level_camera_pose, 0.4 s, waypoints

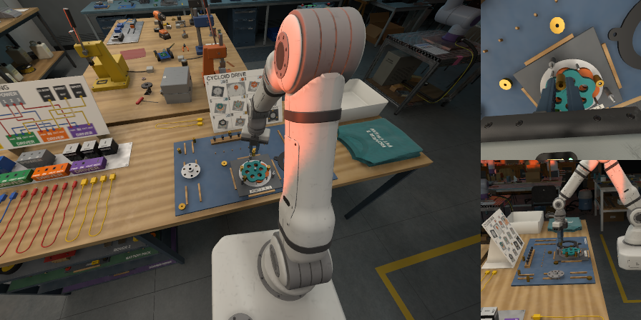R 61 597 524, -1 100 1, 98 1 -19, 15. Base. Head -6 52. Camera 708, 0 79 62, 100 0 0
R515649381499600501598501481015 B500500500 E500500

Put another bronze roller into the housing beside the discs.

R524655380500600501598500481000
